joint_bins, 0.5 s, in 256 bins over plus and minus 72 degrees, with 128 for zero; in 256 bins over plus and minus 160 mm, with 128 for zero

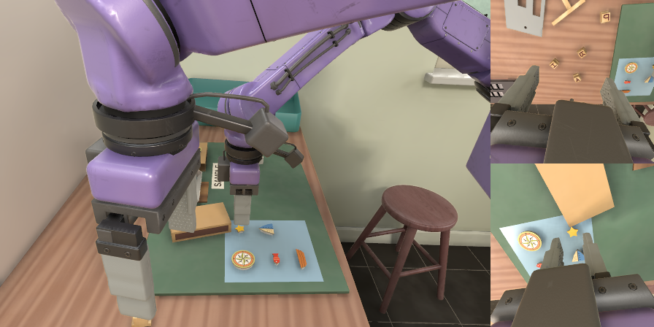R joints 122 -8 32 72 -10 -66 46, 556 -11 60, 0 0 -100, 22 -98 0, 32. L joints 145 16 14 76 3 -86 34, 580 281 231, 0 0 -100, 0 -100 0, 94. Torso joints 687. Base. Camera 473 488 466, 14 -85 -51, -98 -18 5

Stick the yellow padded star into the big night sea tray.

125 127 127 127 127 130 126 87 128 128 128 128 128 128 128 255 128 128 128 128
